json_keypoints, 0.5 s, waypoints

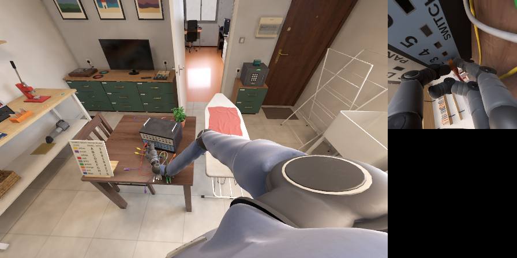R 968 -120 816, 99 -6 -10, -5 54 -84, 0, tips 0 -14 167, 15 10 177, -15 -25 119. Base. Camera 127 -49 1730, 61 -39 -69, -54 -84 0
{"arm": {"points": [848.3, -112.7, 827.7, 968.0, -125.3, 824.4, 967.0, -114.4, 807.6], "thumb": [0.0, -14.2, 167.3], "index": [15.2, 10.0, 176.6], "middle": [-15.2, -25.3, 119.1]}, "base": [0.0, 0.0, 0.000]}

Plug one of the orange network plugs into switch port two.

{"arm": {"points": [851.0, -115.1, 826.0, 970.8, -127.5, 823.9, 970.0, -116.5, 807.2], "thumb": [0.0, -8.7, 164.9], "index": [15.2, -3.6, 170.5], "middle": [-15.2, -25.3, 119.0]}}
